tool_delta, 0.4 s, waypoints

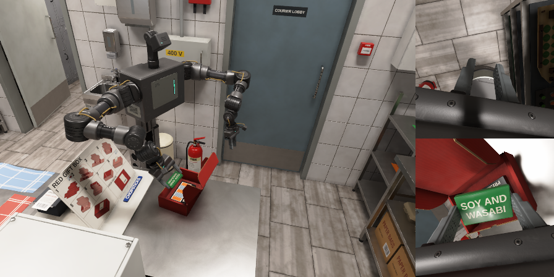R -130 858 910, 48 86 16, -57 45 -69, 79. L 196 989 1364, 15 98 -15, -58 -4 -82, 30. Base. Camera 1930, 2 57 82, 100 -4 0

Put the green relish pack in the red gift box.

R474459599461475461498 L500500500500500500500 B500500500
